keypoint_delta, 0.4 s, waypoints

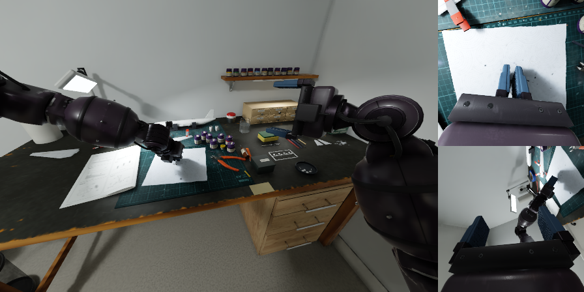R 140 107 343, -70 12 70, -7 97 -24, 94. L -180 361 504, 9 82 57, 99 -1 -15, 9. Camera 387, 0 52 85, 100 0 0

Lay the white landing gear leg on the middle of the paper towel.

R500500500499500500500500500 L500500500515500497485500502
